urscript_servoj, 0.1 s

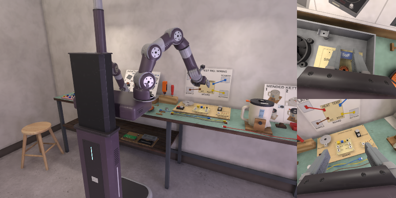R joints 38 17 30 103 131 34 27, 528 -431 291, 84 -12 -53, -14 -99 0, 94. L joints 11 49 61 31 -79 -7 -109, 650 273 43, 65 1 -76, 1 -100 0, 31. Torso joints 716. Base. Camera -793 -641 575, 86 43 -29, 44 -90 -1
servoj([0.6598, 0.2895, 0.5224, 1.7969, 2.2844, 0.5987, 0.4694]) # right
rq_move(0) # right
servoj([0.1858, 0.8578, 1.0710, 0.5402, -1.3748, -0.1166, -1.9017]) # left
rq_move(171) # left
set_torso([0.716])
set_base([0.000, 0.000, 0.0000])

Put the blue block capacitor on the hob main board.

servoj([0.1851, 0.8798, 1.0747, 0.5144, -1.3702, -0.1163, -1.9057]) # left
rq_move(255) # left
set_base([0.000, 0.000, 0.0001])
